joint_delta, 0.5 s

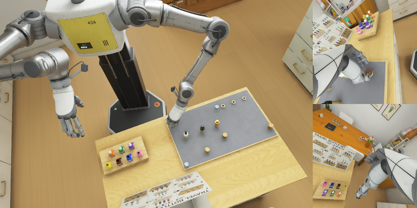R joints 99 42 -65 104 -109 94 -99, 562 11 548, 0 0 -100, 100 0 0, 104, tips 9 -10 133, 25 112 135, 7 113 135, -11 113 131. L joints 4 73 -67 110 -7 -14 57, 373 344 47, 0 -1 -100, -77 63 0, 32, tips 15 -27 134, 26 -75 135, 7 -75 135, -11 -43 71. Torso joints 877. Base. Camera 951 365 1253, -51 -9 -86, 5 99 -13

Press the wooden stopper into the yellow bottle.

L481486515475491514496501t500500500i500500500m500500500r500500500 B500500500
